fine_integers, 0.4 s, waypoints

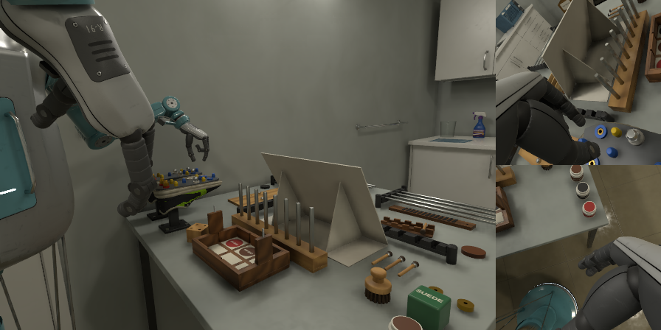R 413 -6 378, -72 23 -65, 69 19 -70, 96, tips 15 -12 123, 21 106 124, 4 106 125. L 72 712 253, 0 0 -100, -96 -27 0, 14, tips 15 -26 125, 15 -67 126, 6 -43 74. Base. Camera 660 -195 416, -39 90 -18, 92 38 -4
41251,-569,37837,-15637,-17214,4429,9600,1503,-1205,12306,2121,10566,12424,404,10634,12532,7152,71212,25311,25015,-18984,22,1409,1519,-2612,12498,1539,-6747,12559,627,-4294,7406,0,0,0

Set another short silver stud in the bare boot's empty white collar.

41239,-577,37854,-15637,-17214,4429,9600,1500,-1198,12309,2123,10560,12426,403,10630,12534,7162,71209,25310,25007,-18997,19,1401,1535,-2613,12503,1509,-6668,12551,642,-4320,7377,-1263,4316,-324
